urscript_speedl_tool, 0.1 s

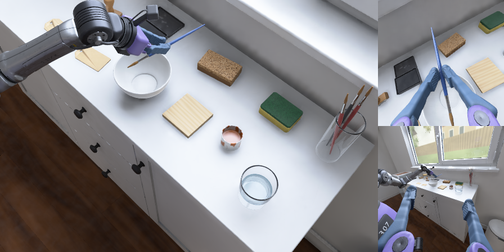R -43 521 -162, 10 7 99, 93 36 -12, 100. L -51 702 634, 62 70 37, 51 0 -86, 6. Camera 1638, 2 87 50, 100 -2 0

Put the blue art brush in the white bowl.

speedl(in_tool([0.000, 0.000, 0.000, 0.00, 0.00, 0.00]), a=5) # right
rq_move(0) # right
speedl(in_tool([-0.036, 0.001, 0.022, 0.01, 0.28, 0.01]), a=5) # left
rq_move(255) # left
